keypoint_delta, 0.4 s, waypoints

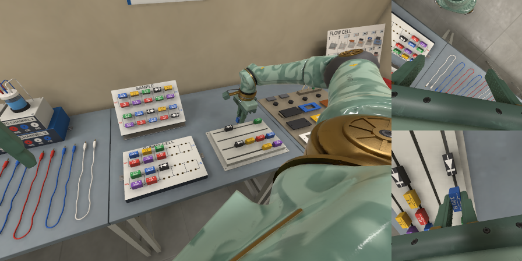R 204 517 573, 1 100 1, -32 0 95, 16. L -266 183 86, 0 100 0, -72 0 -69, 110. Base. Head -44 46. Camera 597, 0 72 69, 100 0 0

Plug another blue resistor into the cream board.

R379487397493500514503500484 L500500500 E501500
